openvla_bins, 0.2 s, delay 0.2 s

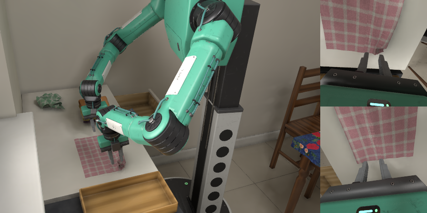R -287 98 1431, 5 85 53, -92 24 -30, 30. L -174 213 1241, 7 85 53, 92 -25 29, 27. Base. Camera 1633, 7 -87 -49

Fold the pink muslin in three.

121 122 122 126 125 133 69 118 123 121 126 125 133 80 128 128 128
